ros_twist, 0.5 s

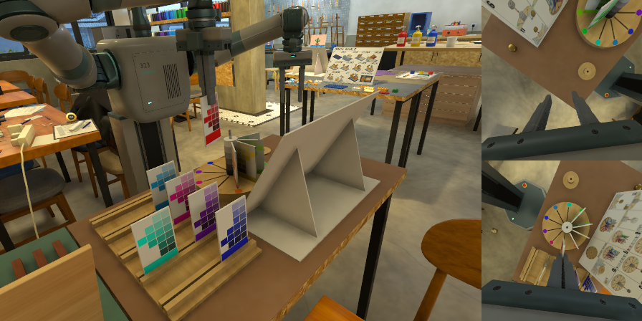R 534 -104 275, -1 -1 -100, 96 29 -1, 3. L 503 305 190, 0 0 -100, -72 -70 0, 52. Base. Camera 1090 -546 431, -65 63 -43, 71 70 -6

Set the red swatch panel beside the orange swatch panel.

right_twist: {linear: {x: 0.001, y: 0.019, z: -0.184}, angular: {x: 0.00, y: 0.00, z: 0.01}}
right_gripper: {position: 0.000}
left_twist: {linear: {x: 0.000, y: 0.000, z: 0.000}, angular: {x: 0.00, y: 0.00, z: 0.00}}
left_gripper: {position: 0.052}
cmd_vel: {linear: {x: 0.000, y: 0.000}, angular: {z: 0.000}}
